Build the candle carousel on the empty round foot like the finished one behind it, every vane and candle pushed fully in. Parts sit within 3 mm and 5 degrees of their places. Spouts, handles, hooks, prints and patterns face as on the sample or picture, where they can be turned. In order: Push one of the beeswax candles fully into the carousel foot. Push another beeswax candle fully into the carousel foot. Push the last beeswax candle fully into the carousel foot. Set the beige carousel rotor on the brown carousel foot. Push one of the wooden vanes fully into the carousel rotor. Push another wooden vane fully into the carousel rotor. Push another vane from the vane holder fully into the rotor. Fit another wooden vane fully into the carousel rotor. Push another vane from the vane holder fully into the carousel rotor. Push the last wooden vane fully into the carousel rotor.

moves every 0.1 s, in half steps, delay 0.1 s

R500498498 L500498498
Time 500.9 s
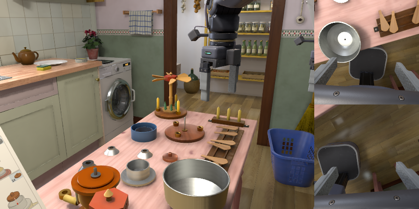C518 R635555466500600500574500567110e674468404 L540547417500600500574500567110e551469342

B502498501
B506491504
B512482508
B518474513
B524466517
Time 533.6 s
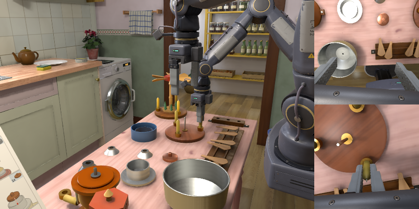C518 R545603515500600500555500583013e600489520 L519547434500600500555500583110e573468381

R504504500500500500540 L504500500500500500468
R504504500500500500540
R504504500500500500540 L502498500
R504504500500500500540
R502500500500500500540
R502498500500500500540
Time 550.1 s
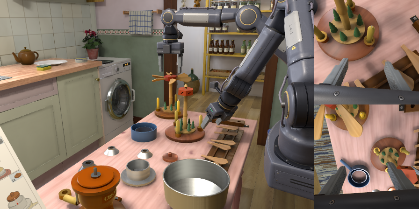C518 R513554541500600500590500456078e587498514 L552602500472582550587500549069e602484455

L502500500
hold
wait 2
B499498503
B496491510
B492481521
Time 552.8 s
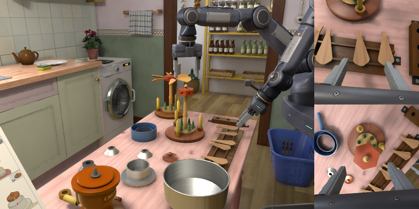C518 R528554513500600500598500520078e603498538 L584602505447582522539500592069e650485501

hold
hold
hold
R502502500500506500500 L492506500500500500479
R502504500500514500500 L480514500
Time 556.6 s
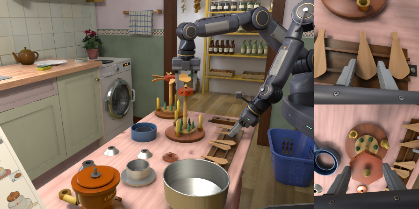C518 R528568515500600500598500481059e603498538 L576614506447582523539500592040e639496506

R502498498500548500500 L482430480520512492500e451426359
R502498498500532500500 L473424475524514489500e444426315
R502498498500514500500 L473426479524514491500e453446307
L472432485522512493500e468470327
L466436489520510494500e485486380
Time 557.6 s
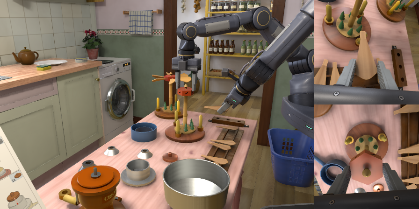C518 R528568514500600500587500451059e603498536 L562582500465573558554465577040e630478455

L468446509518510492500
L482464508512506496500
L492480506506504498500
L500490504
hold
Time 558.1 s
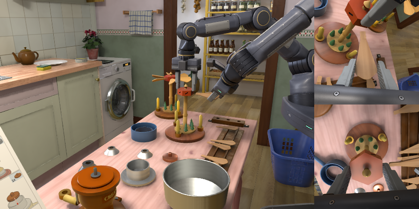C518 R528568514500600500587500451059e603498536 L553570501475566571557451566040e627480454

hold
hold
L494498502502500500500
L488496504502500498500
L488498506
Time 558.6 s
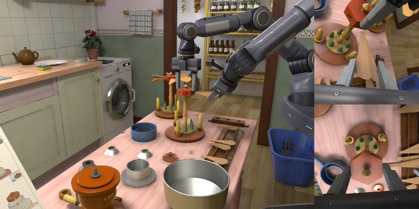C518 R528568514500600500587500451059e603498536 L552570502476566571557450565040e627480454

L490498506
R504498500 L492498506
R506498498 L492498506
L492498506
R508498496 L490498506
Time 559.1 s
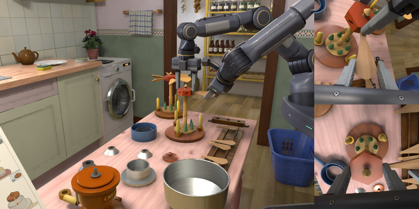C518 R528568515499600500587501450059e603498536 L550570503477566571557450565040e625481455

L492498506
hold
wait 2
R512500492 L488498506
R514500492 L484498510
R514500492 L482498512
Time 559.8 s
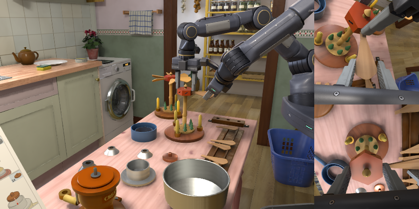C518 R528568515498600500587502450059e604497536 L549570503477566571557450565040e624482456

R514500492 L482496510
R514500492 L482496510
R516500492 L482496510
hold
hold
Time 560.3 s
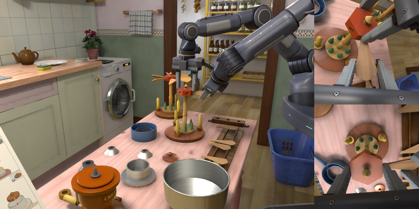C518 R528568515498600501586502450059e604497536 L546570505478567571557449565040e622484458

R502500498 L508500500500500502490
R492500504 L518500494500500502490
L518500494500502500490
R492498506 L514502496500502498490
L512504502500502498478
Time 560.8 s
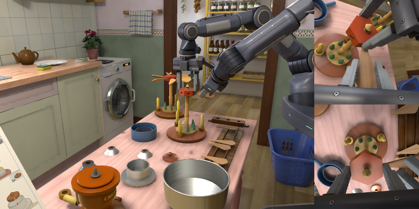C518 R530568514501600500588499452060e604497536 L545569505475566571557450566023e623483457

hold
hold
R500498498
hold
R502498500500500500500 L502498500500500500500
hold
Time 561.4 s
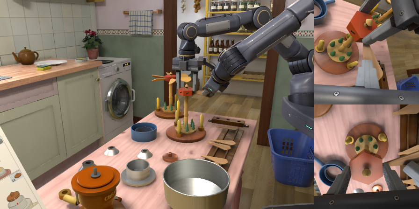C518 R529568514500600500588500452059e603498536 L546569505475566571557450566000e623483457

hold
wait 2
L500492496500500500540
L502486492500498500540
L510484490498488496540
L522490489496480492540
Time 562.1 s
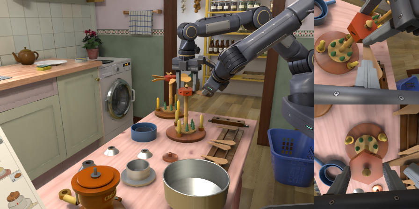C518 R529568514501600500588500452059e604498536 L546568504475566571556450566006e624482457

L526496491494480490540
L522498493496482492500
L516498496498486494500
L510498498498492498500
hold
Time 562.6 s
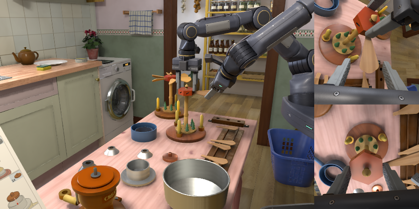C518 R529568514501600500588500452059e603498536 L551567502469570564541449575061e631477458

hold
hold
L504506504502498502500
L506514508502496504500
L506520510504496506500
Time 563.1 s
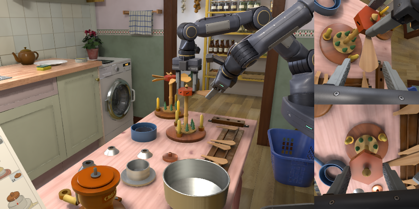C518 R529568514501600500588500452059e603498536 L551567502468570564540449576061e631477458

L506520512504496508500
L506516508
L504508504
L502504502500498502500
hold
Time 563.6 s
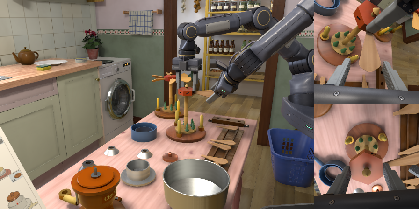C518 R529568514500600500588500452059e603498536 L552572504463567564540449576061e630478457

hold
hold
L502498500500502500460
L502498500500502500460
L502498500500500500460
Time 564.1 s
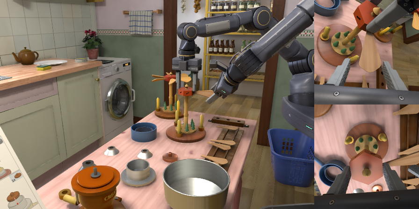C518 R529568514500600500588500452059e603498536 L552572504462567564541450576060e630478456

L504498500500500500460
L504498500500500500460
hold
L502496500498502496500
L500492496496506490500
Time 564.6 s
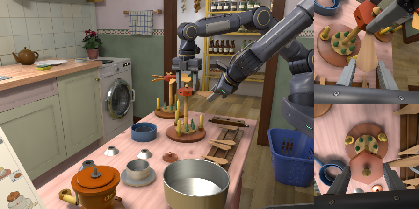C518 R529568514501600500588500452059e604498536 L552572504463567564540449576040e630478456

L496492496494508488500
R506498500 L494494500
R510498498 L490498504
R512498494 L488498506
R514498492 L488498506
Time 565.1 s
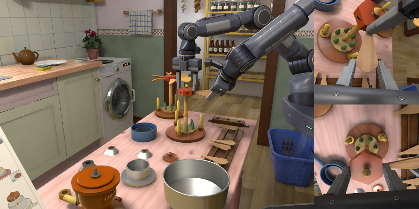C518 R529568515499600501587501451059e604497536 L551571504470571563540449576040e629479460

R512500494
R512500494
hold
hold
R508500496 L496496502
R504500498 L500496500
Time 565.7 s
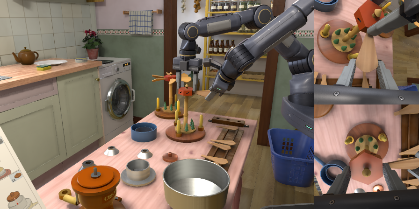C518 R529568515499600501587501451059e604496536 L551571504471572563540449576040e629479461

hold
R504500498
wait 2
L502498502500500502510
L502498502500500502508
hold
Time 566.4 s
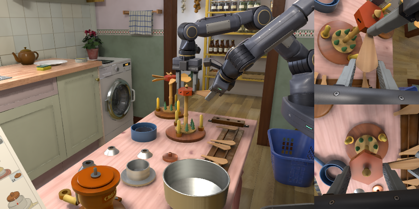C518 R529568515500600501587501452059e604497536 L550571504469571563540449577040e629479460

hold
hold
hold
L504498496
L510494492
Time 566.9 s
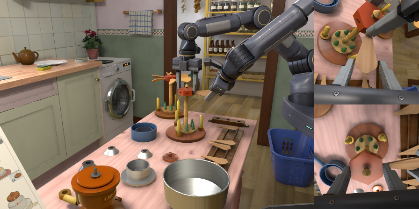C518 R529568514500600501588501452059e604497536 L550571504469571563540450576048e629479460

L527488477
L553480459
R504498498498490500500 L563496468496498502500
R504498498498470498500 L556534505486494506500
R502498502500446498500 L547568537476492511500
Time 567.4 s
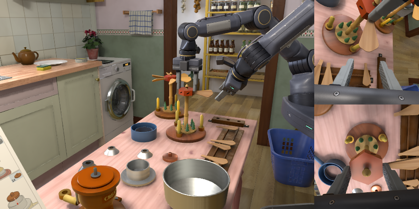C518 R529568514500600501590500457059e604497536 L561570498467572561540452578048e636474455

R500500504500426500500 L543580549472492513500
R502498502500424500500 L543572543474492511500
R502498500500440500500 L535554531480494508500
R502498500500456500500 L528540519484494504500
R502498500500460500500 L526538517486496504500
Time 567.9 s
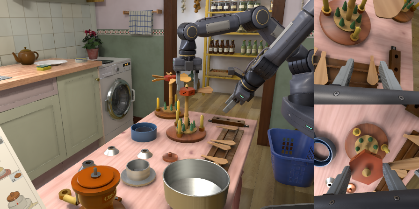C518 R529568514501600500599499512059e603498539 L570587509457579543537473589048e635475461

R502498500500462500500 L525538523486496506500
R502498502500458500500 L531550531482494508500
R502498500500456500500 L539566539476490511500
R502498502500468500500 L539564539476492513500
L533552531480492512500
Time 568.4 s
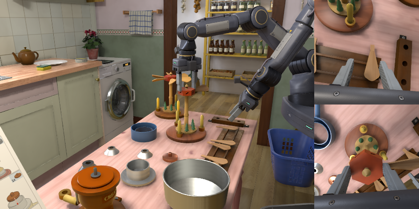C518 R529568514501600501588499548059e602498540 L579601516450583526534491594048e645483495

L520532518488494508500
L514518512
L506506504498500500500
hold
hold
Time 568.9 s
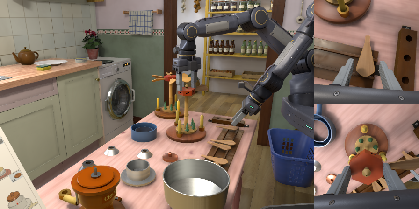C518 R529568515501600500587499550059e602499540 L582608520446582518531500595048e657494514

hold
L502508498
L502520498
L500528500
L500528500500498500500
L500522498
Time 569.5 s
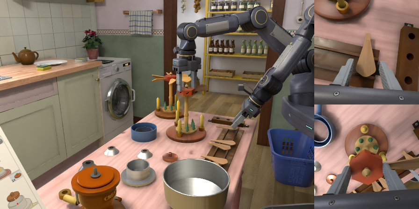C518 R529568515501600501587499550059e602499540 L582611520446582518531500595048e657498516

L502512498
hold
L502500500
hold
hold
L502498498500500502460
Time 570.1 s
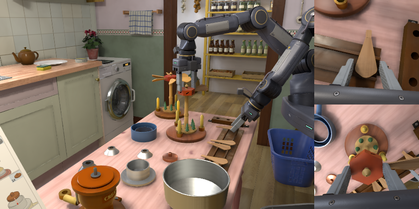C518 R529568515501600501587499550059e602499540 L582615520446582517530500595048e656501519

L502498498500500502460
L502498500500500500460
hold
L502500500500500500460
L502500498500500500490
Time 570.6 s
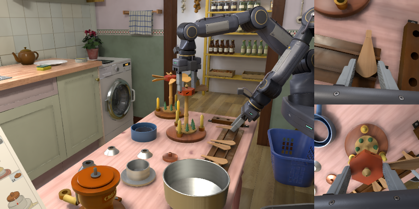C518 R529568515501600501587499550059e602499540 L582615520445582517530500595040e657501519

L502498498500500500490
L502488498500500500490
L500472496502502500500
L487450478510504496500
L475432457520508492500e423414388
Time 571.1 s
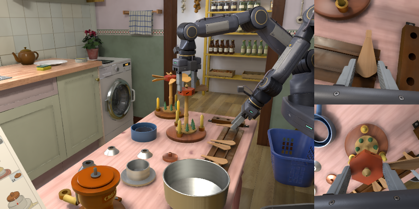C518 R529568515501600500587499550059e602499540 L582611520446582519532499595040e656499517

L463422445528510487500e400404334
L461420447528512485500e401414294
L459428455524510487500e421440294
L461440465520508494500e452472337
L463446471518506496500e478488399
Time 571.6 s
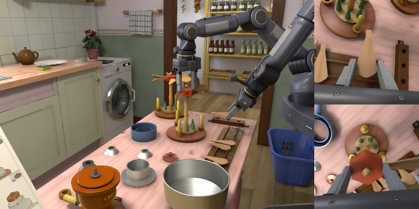C518 R529568514501600501587499550059e602498540 L572592507457581541538475589040e636478475

L455442471520508492500e493494448
L441434471524512489500e491502476
L443432475524510487500
L452432487522508489500
L470450501516506492500
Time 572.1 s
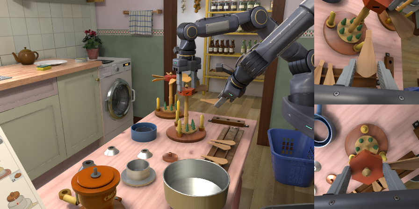C518 R529568514501600501587499550059e602498540 L558576500467574559541455579040e633476459

L484470504508504496500
L496486504504502500500
hold
hold
L500498502
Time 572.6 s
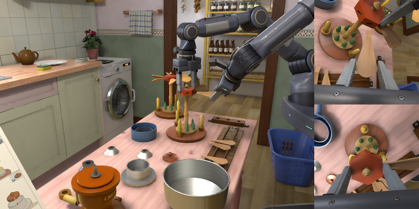C518 R529568514501600501587499550059e602498540 L555570501471571564542449575040e631477458

L494496502498500498500
L490492504
L490492506498502500500
L492496506
R504498498 L492498506
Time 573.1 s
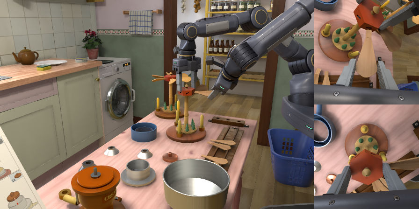C518 R529568514501600501587499550059e602498540 L552569502472572564542450575040e631478460

R506498498 L492498506
R508498498 L490498506
R510498496 L488498508
L490498506
R512500492
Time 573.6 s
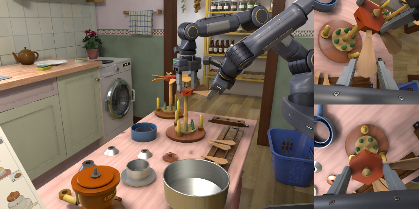C518 R529568515499600501587500550059e603498541 L551570503473572564542450575040e629479461

R510500494498500498500
hold
hold
L490496506
R508498494 L486496510
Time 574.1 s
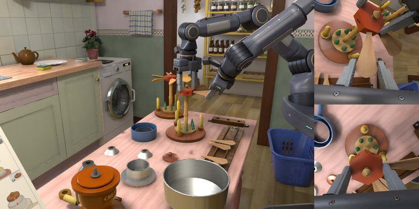C518 R529568515499600501587500550059e603497540 L550569503472572563542450575040e629479462

L482496512
R510498494 L484496510
L488498508
L494496504
R508498494 L498496502
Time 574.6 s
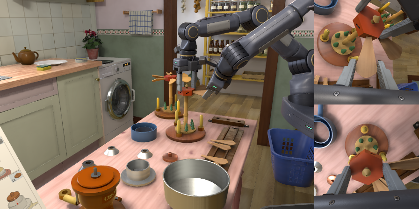C518 R529568515499600501587500549059e603497541 L548570505473572563542450575040e627481463

R506498496 L502496500
hold
R504500498
hold
hold
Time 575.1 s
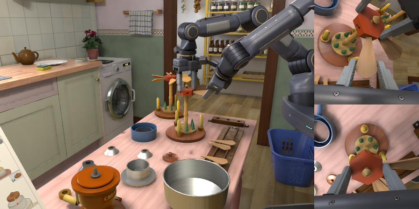C518 R529568515500600501587500550059e603498540 L548569504472572563542450576040e628480463

L502498500500500500510
L502498500500500500508
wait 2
L502498500
hold
L506496498
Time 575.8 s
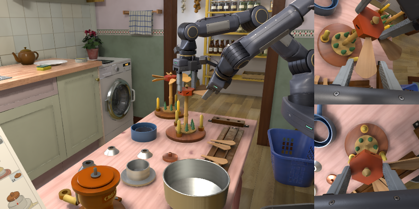C518 R529568514500600501587500550059e603498540 L548569505472572563542450576048e628480463

L512494492
L527488477
L551482459
L559498451496500504500
L547536459486498508500
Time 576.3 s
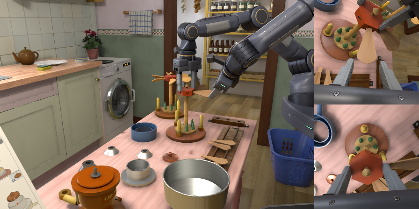C518 R529568514500600501587500550059e603498540 L555567499471572563542450576048e632477459

R502498498500488498500 L533570469476496513500
R502498500500468498500 L529584473472496515500
R504498500498450500500 L529584473472496515500
R504498502498440500500 L527574473476496515500
R502498500500434500500 L525566477478498513500
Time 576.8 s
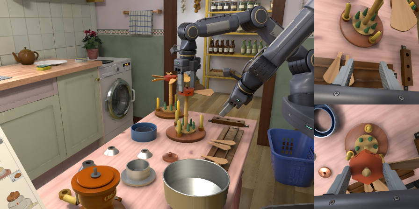C518 R529568514500600500571500570059e602498541 L563585491461579546544472585048e634475457

R502498500500436498500 L526560479480498510500e474518497
R502498500500444500500 L526554483482498508500e481516550
R502498500498448500500 L522548483484498508500e490520598
R502498500498450500500 L518544486484500510500
R502500500498450500500 L514540484484498510500
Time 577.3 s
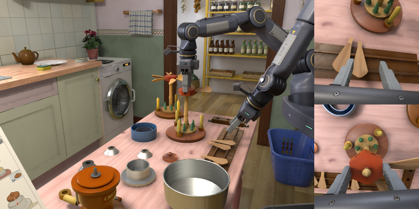C518 R529568514500600501525499597059e602499543 L569601485453582532544490589048e629480464

R502498498500456500500 L512534486488498508500
R502498498500474500500 L510522490492498506500
L506512494
L504504496498500502500
L502500498
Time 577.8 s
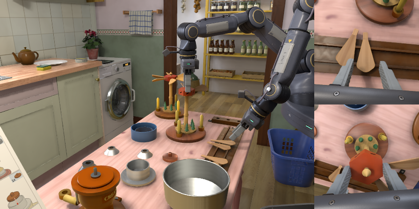C518 R529568514500600501500499600059e601499544 L571607483448582525543500590048e628486482

hold
hold
L498502510500496500500
L494506520500494500500
L487508534500492500500
L483512540500488500500
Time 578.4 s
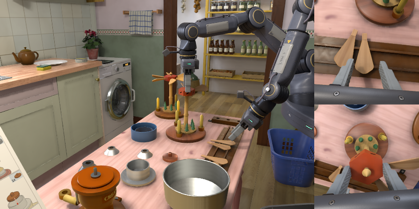C518 R529568514500600501500499600059e601499544 L571608485448582524542500591048e628488485

L485516534500490500500
L493518522500494500500
L498514510
L500510502
L502504502e498508508
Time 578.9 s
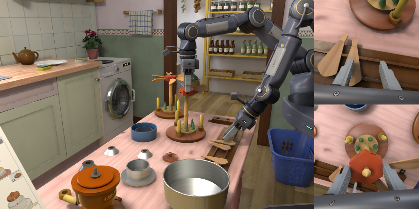C518 R529568514500600501500499600059e601499544 L567612492446582520535500594048e629492493

L502500504e500506508
L500500512
L500500516
L500500516
L500500512
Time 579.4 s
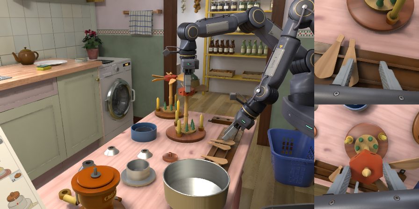C518 R529568514500600501500499600059e601499544 L567613494446582520535500594048e629493495

L502492508
L502484500
L504480484
L503482468
L503486464
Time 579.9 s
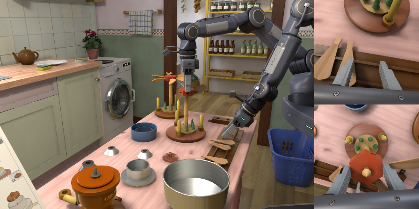C518 R529568514500600501500499600059e601499544 L567610495446582520535500594048e630491493

L503488470
L504492480
L502494490
L502498496
hold
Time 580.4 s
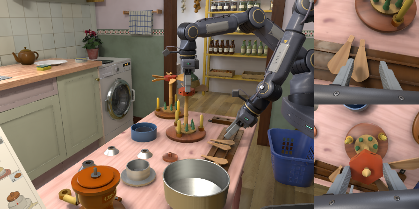C518 R529568514500600501500499600059e601499544 L567608488446582520535500594048e629488488

hold
hold
L502498500500500500467
hold
hold
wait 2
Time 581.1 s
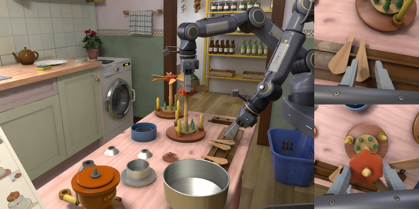C518 R529568514500600501500499600059e601499544 L567608488446582520535500594024e629488487

hold
L496500500
L484500502
L468500505
L454500507
